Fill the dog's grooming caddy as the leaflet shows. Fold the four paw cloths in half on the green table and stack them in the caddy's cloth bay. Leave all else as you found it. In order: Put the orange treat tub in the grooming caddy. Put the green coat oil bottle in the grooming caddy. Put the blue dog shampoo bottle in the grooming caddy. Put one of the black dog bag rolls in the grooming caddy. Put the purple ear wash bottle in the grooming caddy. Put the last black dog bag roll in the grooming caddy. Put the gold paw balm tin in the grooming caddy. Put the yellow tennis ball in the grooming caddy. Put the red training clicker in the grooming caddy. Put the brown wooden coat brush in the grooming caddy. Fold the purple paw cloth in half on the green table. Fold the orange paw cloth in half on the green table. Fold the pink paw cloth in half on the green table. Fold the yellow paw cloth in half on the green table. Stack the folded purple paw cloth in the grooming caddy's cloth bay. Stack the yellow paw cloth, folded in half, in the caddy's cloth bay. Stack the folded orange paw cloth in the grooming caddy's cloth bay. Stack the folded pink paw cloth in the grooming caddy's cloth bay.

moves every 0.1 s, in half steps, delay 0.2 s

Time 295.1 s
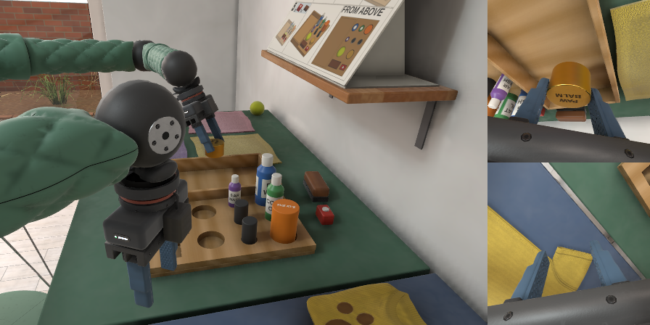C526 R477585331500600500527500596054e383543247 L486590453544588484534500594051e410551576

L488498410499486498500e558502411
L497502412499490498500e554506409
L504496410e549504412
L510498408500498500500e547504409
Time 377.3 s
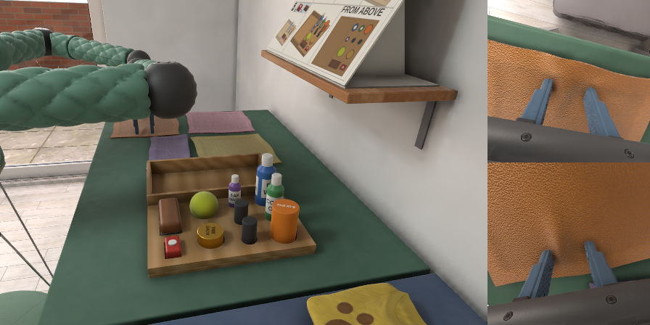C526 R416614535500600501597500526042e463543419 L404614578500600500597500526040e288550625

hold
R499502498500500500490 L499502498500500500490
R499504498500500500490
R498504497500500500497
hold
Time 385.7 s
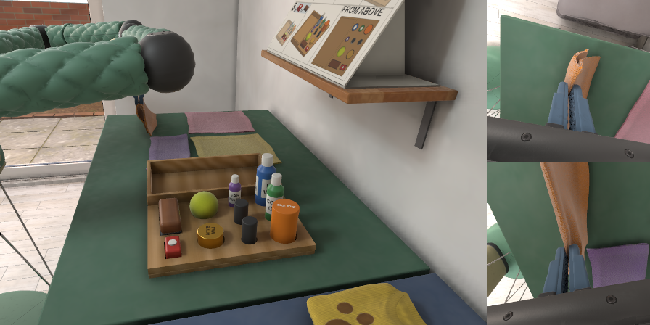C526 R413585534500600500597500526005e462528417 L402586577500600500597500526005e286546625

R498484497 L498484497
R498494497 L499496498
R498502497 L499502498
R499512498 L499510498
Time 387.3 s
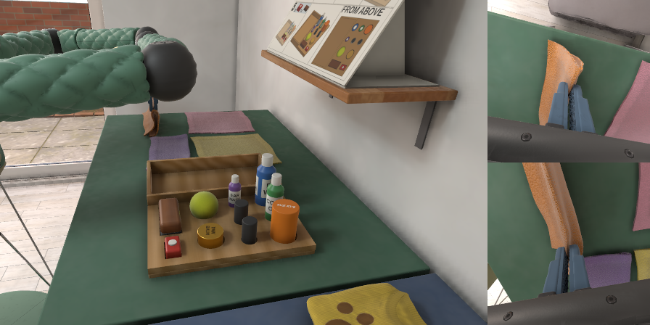C526 R427594538500600500597500526005e463533416 L415594581500600500597500526005e298550626

R532516506 L532516506
R532518506 L531516509
R530520507 L530520507
R529522505 L529522508
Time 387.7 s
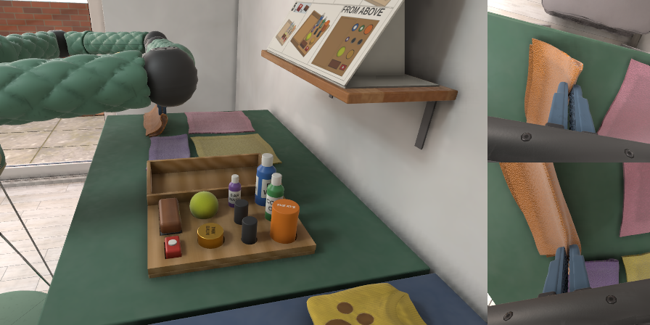C526 R434598540499600500597501526005e463536416 L422598582500600500597500526005e304551626

R527524505 L528522506
R527524505 L525524506
R524526504 L524526504
R522528505 L522526505
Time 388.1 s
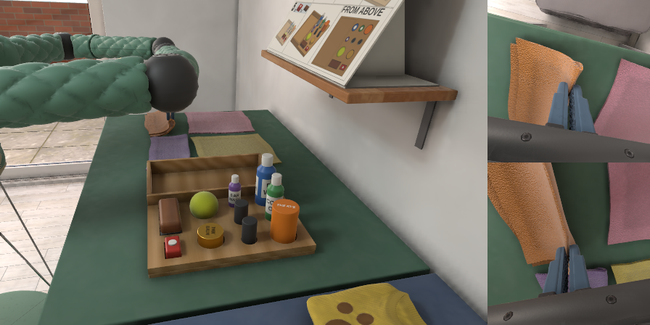C526 R439603541499600500597500526005e463538416 L428603584500600500597500526005e308553626

R519528504 L519528504
R515526502 L515524502
R512520500 L510518501
R506512498 L506510501
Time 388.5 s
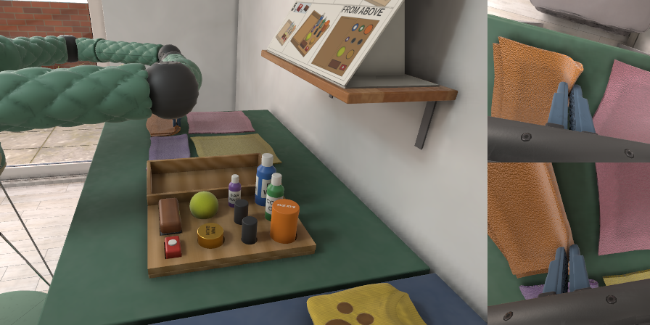C526 R444609542499600500597500526005e463542417 L432609585500600500597500526005e313555626

R502506499 L503506501
hold
R501502497
R502502496499500498500 L501502497
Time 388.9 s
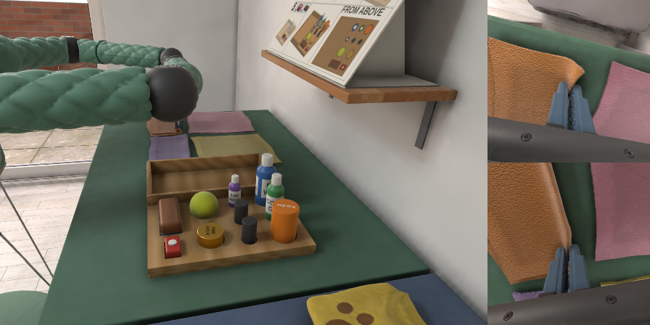C526 R445611543499600501597500526005e463544418 L434612586500600500597500526005e314556626

hold
hold
R505498497500500500512 L503498498500500500512
R511496498500500500523 L509496499500500500523
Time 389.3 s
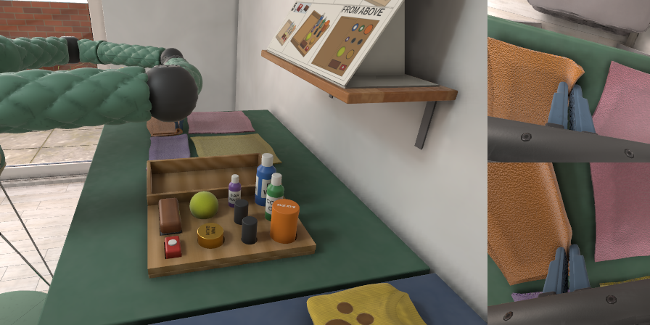C526 R446612543500600500597500526005e463544418 L434612586500600500597500526005e314556626

R513496499 L513494501
R512490500 L513490501
R506478501 L507478500
R500472500 L501472497
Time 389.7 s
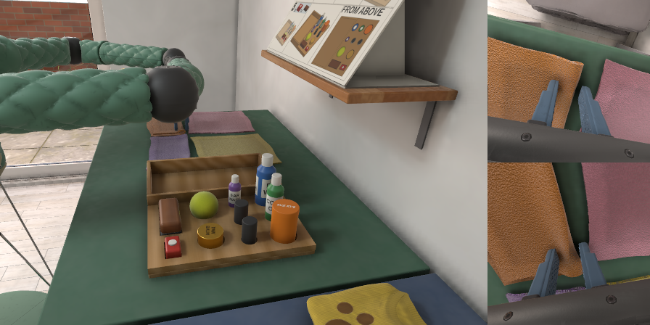C526 R448612543500600500597500526028e463544417 L436612586500600500597500526028e316557625

R496478498 L498478497
R498490497
L499496498
hold
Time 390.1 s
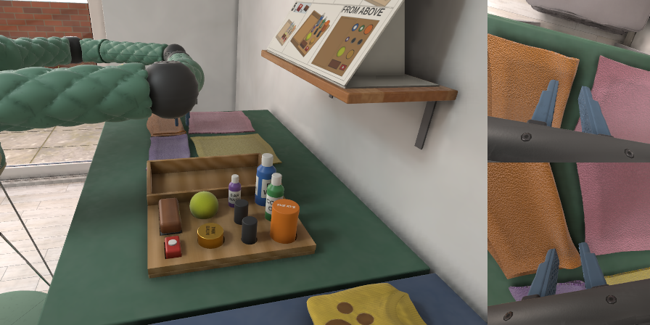C526 R448608543500600500597500526028e463542417 L437608586500600500597500526028e317556625

R499496498 L499496498
R503492498 L504492500
R510488501500500500503 L510486501500500500503
R524484504 L524482504e529496498
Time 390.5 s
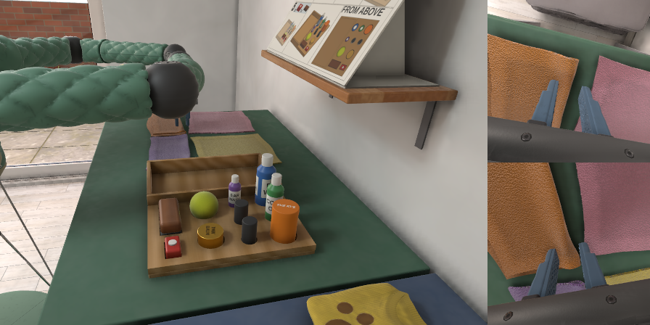C526 R449607543500600500597500526028e463542417 L437608586500600500597500526028e317556625

R537482510500502500512 L540482510500500500512e544500495
R556486514 L559486515502502499500
R568492518499504498509 L573492518500504500509
R576496518 L579494521500504500500
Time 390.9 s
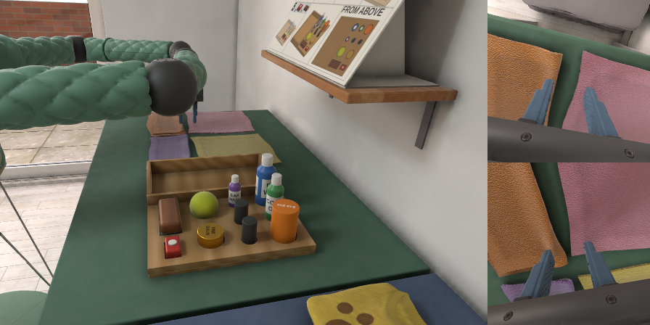C526 R457605546500600500597500525040e463541419 L446605589500600500597500525040e325556624

R576496518502504499508 L580496522502504499508
R572500516502506499500 L576498518502504499500
R567504517502506499503 L573500518502504499503e577506480
R555516512 L562512515
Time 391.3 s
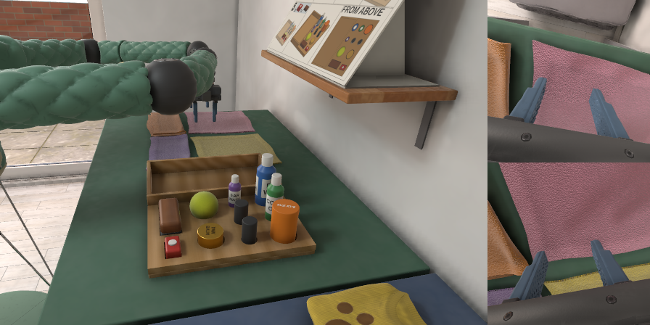C526 R471605549500600500597500523057e462541422 L460605593500600500597500523057e336557622

R539526509 L545524512501502497500
R525528506 L529530505
R514524503 L514524503
R506516498 L507516500
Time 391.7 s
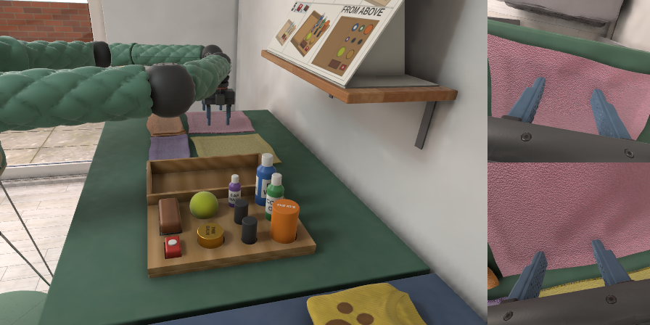C526 R482610552499600500598500521060e460545427 L473610596500600500598500521060e348559618

R501508497 L503508498
hold
R499498498 L499498498
hold
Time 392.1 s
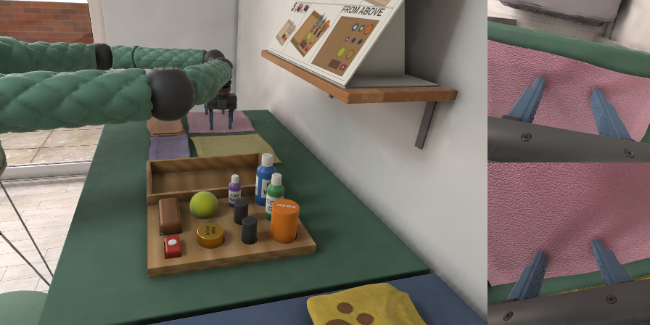C526 R484613552500600500598500521060e460547427 L474613596501600500598499521060e349561618

hold
R499498498
R499500498 L499498498
R499502498 L499502498
R499504498 L499504498
R499504498 L499506498
R499504498 L499508498
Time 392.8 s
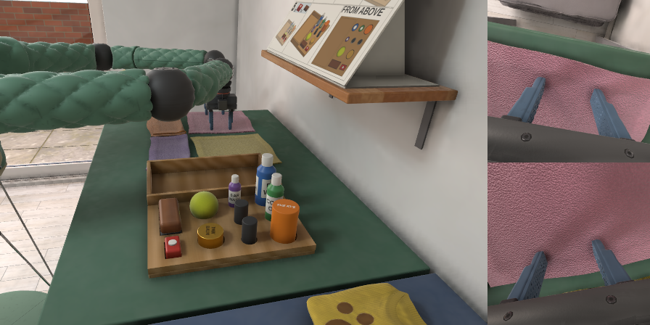C526 R484613552500600500598500521059e460547427 L474613596501600500598499521060e349561618

L499506498
R499506498
R499506498500500500490 L499504498500500500490
R499504498500500500490 L499504498500500500490
R499504498500500500490 L499506498500500500490
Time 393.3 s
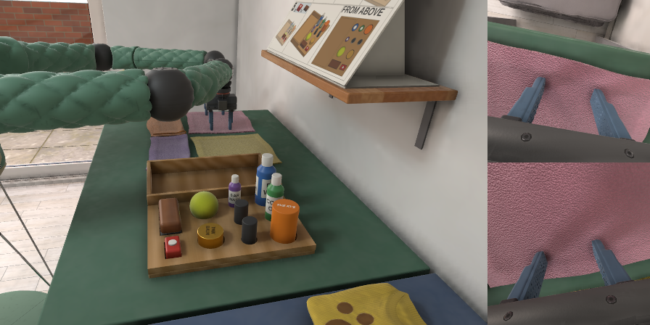C526 R484614552500600500598500521059e459547428 L474614596501600500598500521060e349561618

R499504498500500500496 L499504498500500500496
hold
hold
R496504498500500500490 L499504498500500500490
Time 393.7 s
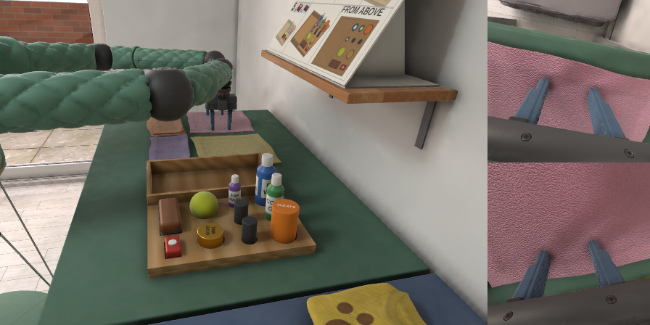C526 R484614553500600500598500521050e459547428 L474614596500600500598500521048e349561618

R496504498500500500490 L499504498500500500490
R498504497500500500496 L496504498500500500495
hold
L499502498
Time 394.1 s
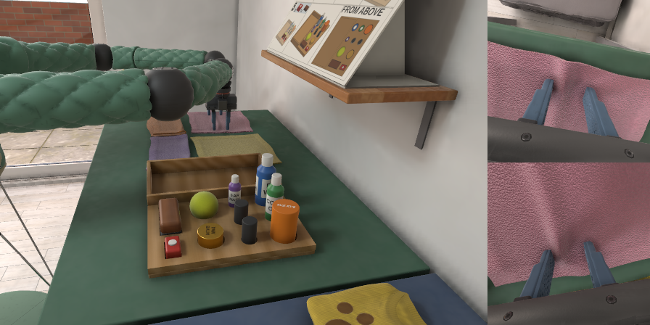C526 R484614553501600500598499521037e459547428 L475614596500600500598500521040e349561618

L499504498
R498504497500500500490 L499504498500500500490
R499504498500500500490 L499504498500500500490
R499506498500500500495 L499504498500500500496
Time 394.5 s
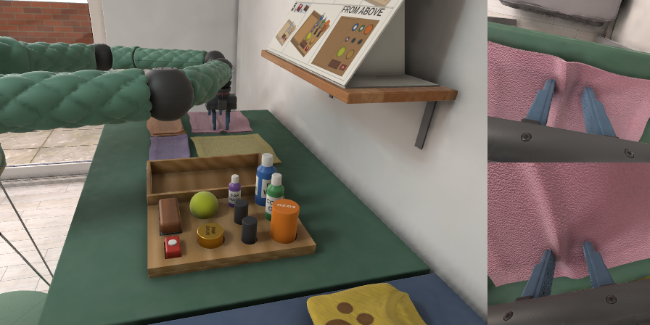C526 R484614553501600500598499521029e459547428 L474614596500600500598500520028e349561618

hold
R498504497500500500495
hold
R498504497500500500490 L496504498500500500490
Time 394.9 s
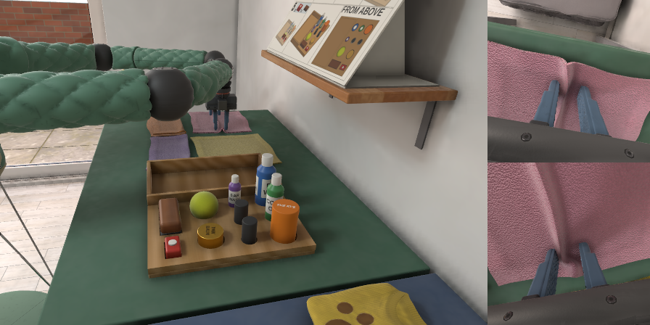C526 R484614553501600500598499520025e459547428 L475614596500600500598500520025e349561618

R498504497500500500490 L496504498500500500490
R499506498500500500494 L499504498500500500495
hold
R499504498500500500493 L499504498501500502493
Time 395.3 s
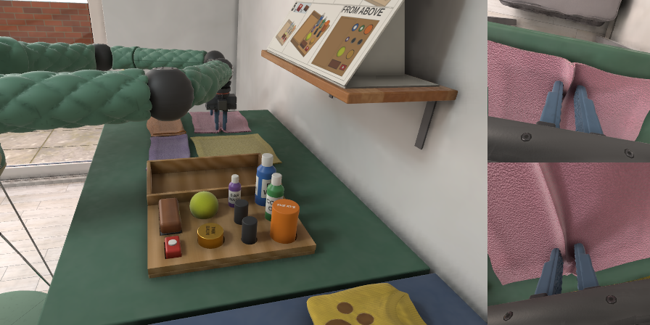C526 R483613553501600500598499520017e459547428 L474614596501600500598500520016e349561618

R499504498500500500494 L499504498500500500493
hold
hold
hold
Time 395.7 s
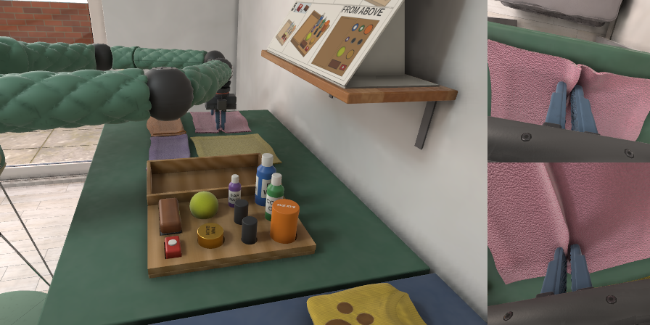C526 R483613553500600500598500521007e459547428 L474614596500600500598500520008e349561618

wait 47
R498500497 L497500499
R495496496 L493494497
R490488495 L488486496
R483476492 L481476493
R475464490 L475464490
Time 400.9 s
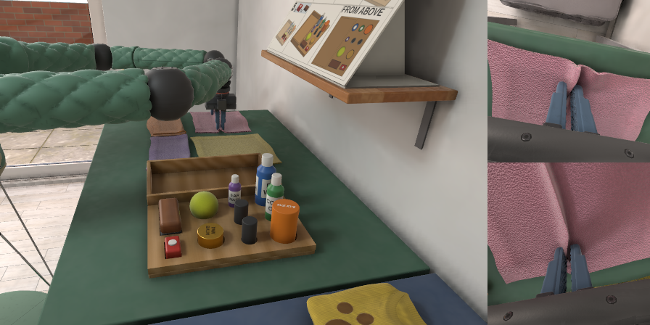C526 R483613552500600500598500521007e460546427 L474613596500600499598500520007e348561618

R469456489 L469456489
R466452488 L468452490501500502490
R466454488 L468454490
R469456489 L469456489500500500500
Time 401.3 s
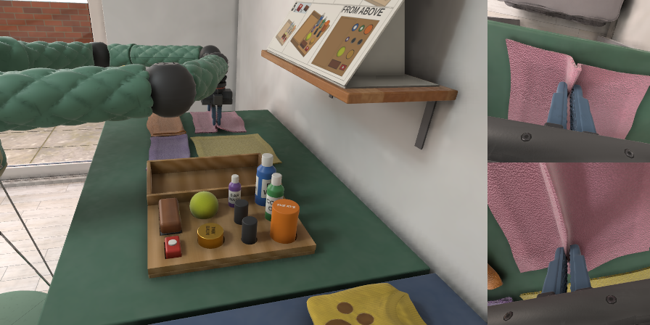C526 R479607551501600500598499521006e461543425 L469608595501600500598499520006e345559620

R470456490 L470456490
R470456490 L469456491
R469456489 L468456490e492488503
R468454487 L468454490e486484504
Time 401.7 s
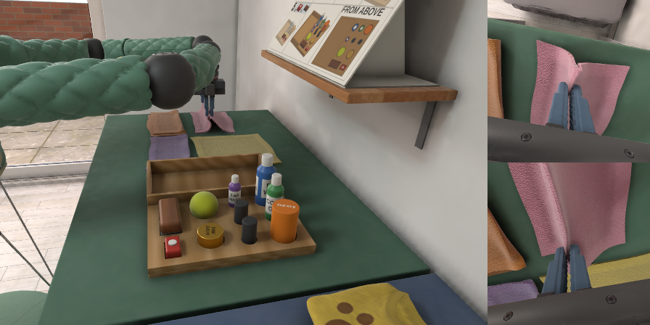C526 R471597550501600500598499521006e461537422 L462598593501600500598499520005e339556622

R468454490 L469452489
R468456490 L469454489
R470458490 L470458490
R473462491 L473462491
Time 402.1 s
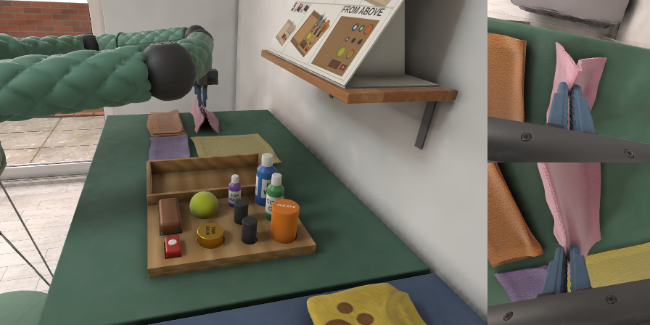C526 R465588548501600500598499521006e462532420 L456589591501600500598499520005e334552623

R479468492 L479468492
R486478492 L486478492
R491488494 L492486495
L495496496
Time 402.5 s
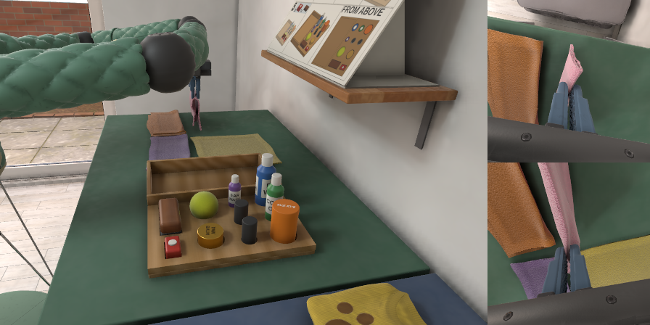C526 R460582547501600500598499521006e461528419 L451582590501600500598499520005e331550624

R498502497 L496502498
R499510498 L496510498
R499516498 L499516498
R499524498 L499524498
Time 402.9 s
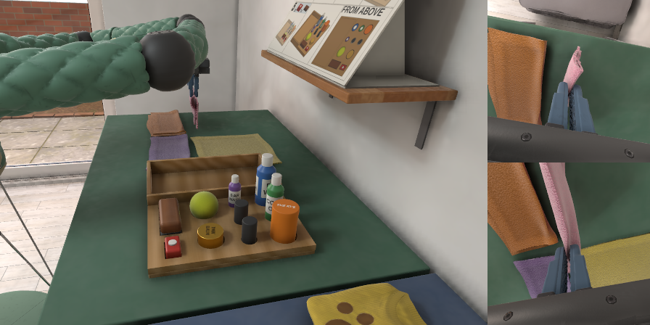C526 R459581546501600500598499520006e462528419 L450582590500600500598500520005e331551624

R501530497 L502528499
R509530499 L510526501
R518520503 L521520503
R527514505 L529514505
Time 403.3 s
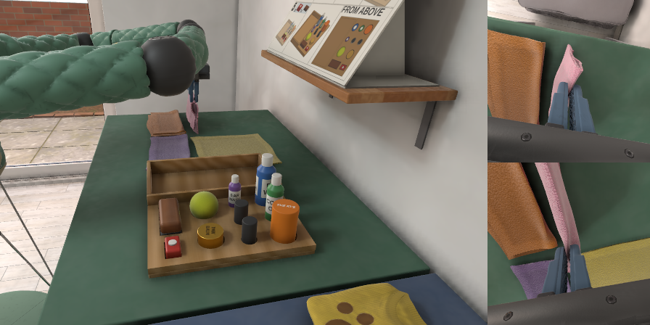C526 R459587546500600500598500521006e462531419 L450587590500600500598500520005e330552624

R530508507 L532508506
R533508507 L533506507
R533508507 L531506509e541504490
R532508506 L532508506e537504491
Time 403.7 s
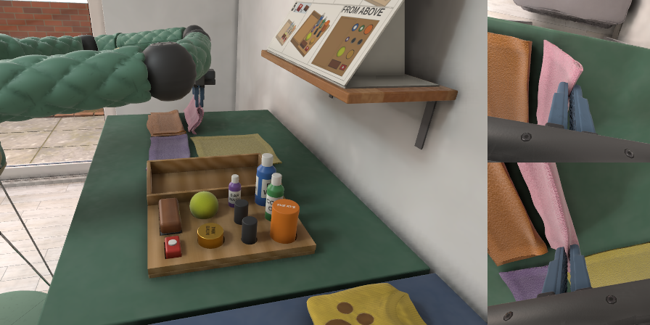C526 R465591548500600500598500520006e462534421 L456591591500600499598500520005e335554623

R530510507 L532508506
R532510506 L530510507
R532514506 L530512507
R530514507 L530514507
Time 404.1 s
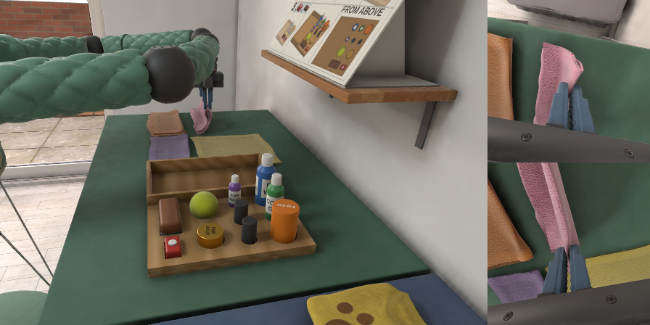C526 R473594550500600500598500521006e461536423 L464594594500600500598500520005e342554621

R530516507 L530516507
R528516506 L528516506
R527518505 L528518506
R527520505 L527518505
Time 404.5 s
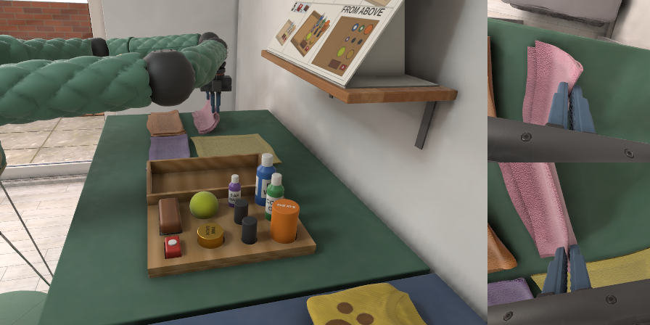C526 R479597552500600500598500521006e460538425 L470597595500600499598500520005e346556619

R527522505 L527520505
R524524504 L524522504
R522524505 L522524505
R519526504 L521526503
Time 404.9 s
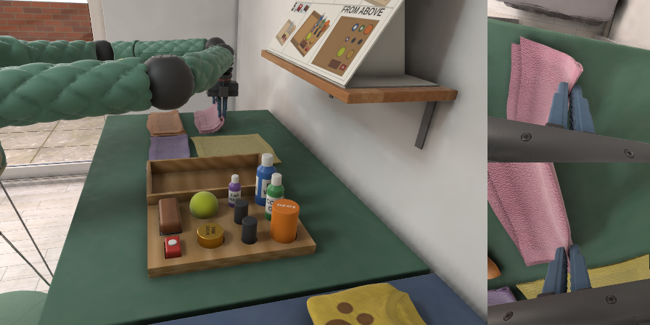C526 R486603553500600500598500521006e459542429 L477603597500600500598500520005e352558617

R518526503 L519526504
R514522500 L514522503e524508489
R512516500 L510514501e522506491
R506510498 L506508498
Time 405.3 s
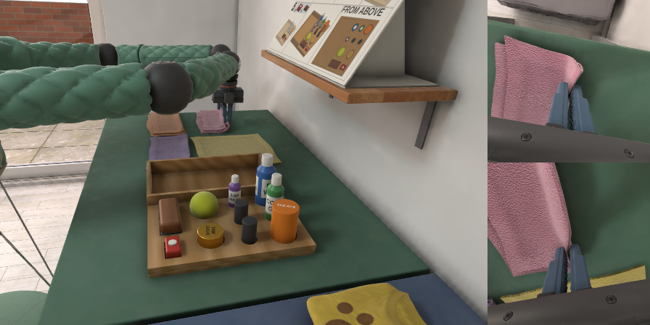C526 R490609554500600500598500520006e458545431 L481609598500600500598500520005e356560615

R503504498 L503504498
R502502499 L502500499
R499502498
hold
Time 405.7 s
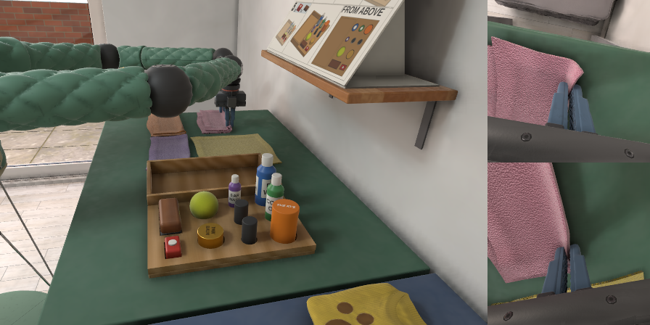C526 R492611555500600500598500521006e458546432 L483611598500600500598500520005e357560615

hold
R503498498500500500511 L504496500500500500512
R507496500500500500522 L510494501500500500523
R511494502 L513492501
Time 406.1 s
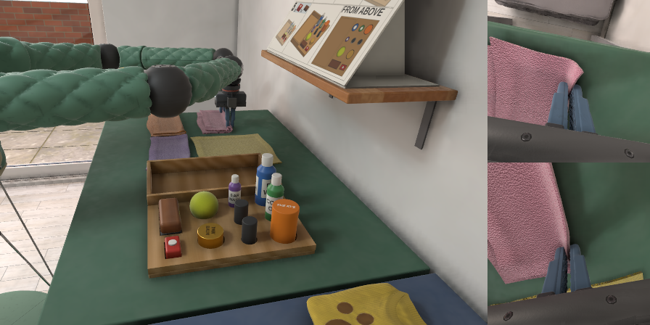C526 R493611555501600500598499521006e457546432 L483611598500600500598500520005e357560615

R511488502 L513488501
R506478498 L507478500
R501472497 L501472497
R498478497 L498478497
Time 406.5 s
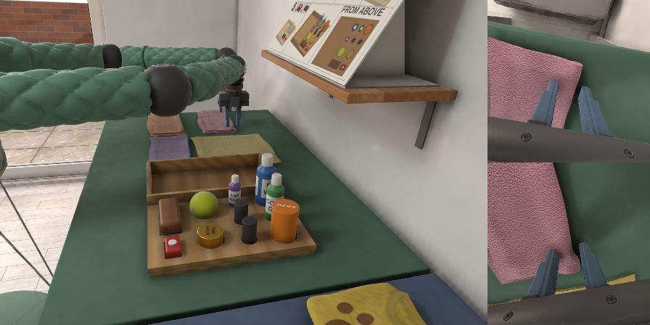C526 R495610556500600500598500521028e457546434 L486610599500600500598500520028e360560614

hold
hold
hold
R501496490 L499496491
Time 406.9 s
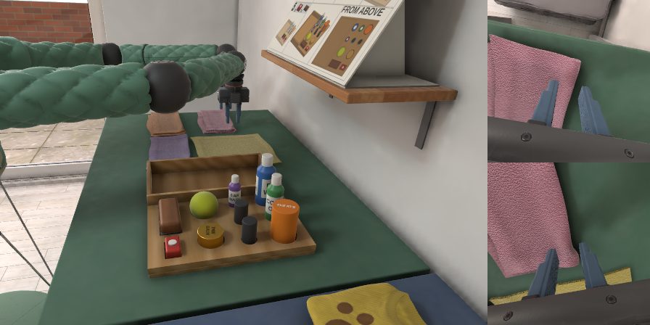C526 R495607556501600500598500521028e457544434 L486607599500600500598500520028e360559614

R502494480 L500494481
R504492465 L502492466
R504494450501500502505 L503492448502498499505
R508494431 L506494430
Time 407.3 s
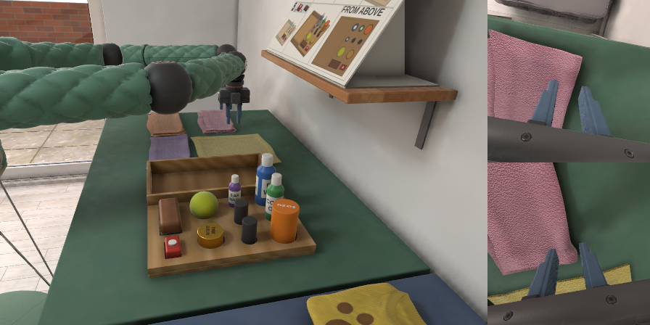C526 R495607552501600500598499520028e459544429 L486607596500600500598500520028e360559613

R510496418500498500510 L509494416500498500510e536510482
R512496410 L509496409e539508480
R513496412498498501505 L508496412500498500505e541508479
R512496410499498503500 L507498410500498500500e544512477
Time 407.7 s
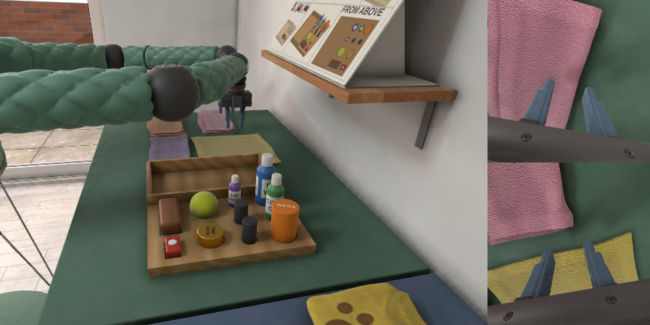C526 R497607536501600500598499521038e465543413 L488607580500600500598499522038e365560611

R510498411501496502505 L507496410500496500505e548512474
R512498410 L509496409e545514474
R511496413498498501505 L509494409498498501505e550510471
R511496413498498501500 L507496410498498501500
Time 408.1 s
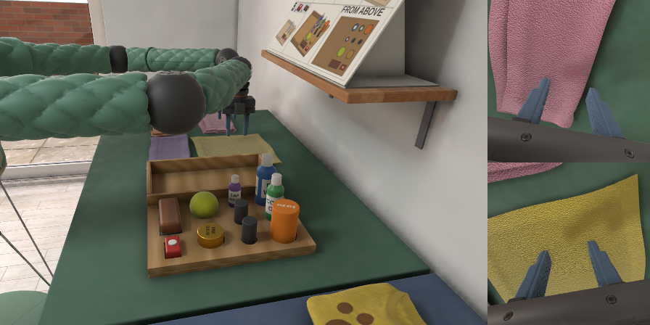C526 R500607518500600501597500523048e469543394 L489607561500600501597499524048e371561608

R511498413500498500505 L507496410500498500505
R513498412500498500500 L508498412500498500500
R510500415 L509500416500498500500
R508510424498498501500 L507510425500498500500
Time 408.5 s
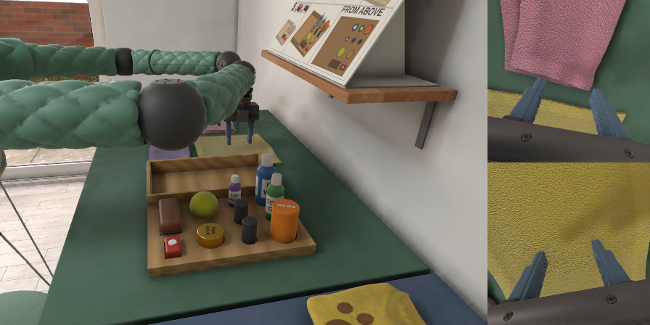C526 R502607502500600501597499524058e470542381 L491607545500600500597500525058e378562604

R506518439 L505518440
R505522459 L504522457e528512477
R502520473 L502520470500500500503e522512482
R501514483 L500514481
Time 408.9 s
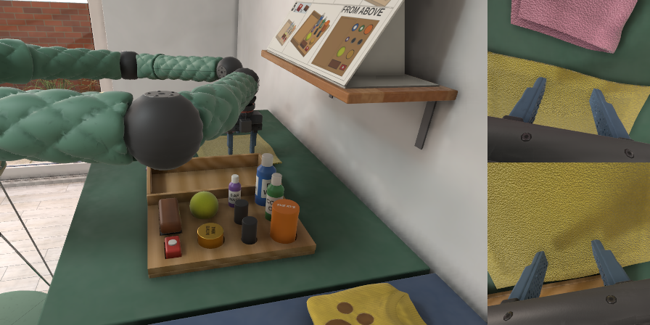C526 R504611487500600500597500526058e470544365 L492611530500600500596500526058e386565598

R500506488 L499508487
R498500494 L498500494
hold
hold
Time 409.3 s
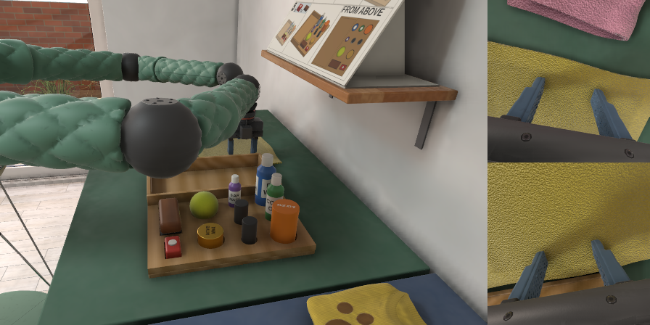C526 R504613484500600500597500526058e470545363 L492613527500600500597500526061e387566596

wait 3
R499500498 L499498498
R499502498 L499502498
R499504498 L499504498
R499506498 L499506498500500500497
L499506498
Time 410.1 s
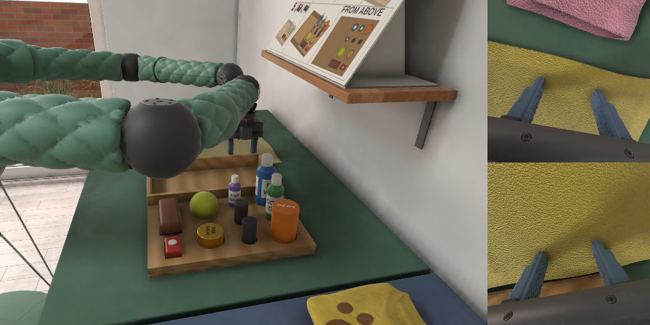C526 R504613484500600500597500526058e470546363 L492614527500600500597500526061e387566596

L499506498
hold
R499506498
R499506498501500502490 L499506498500500500490
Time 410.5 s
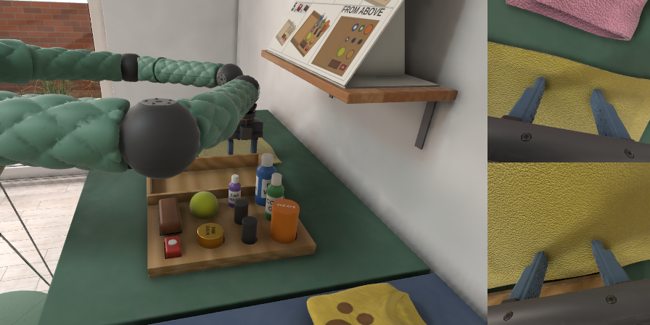C526 R504613484500600500597500526058e470546363 L492614527500600500597500526059e387566596

hold
L499504498500500500497
hold
hold
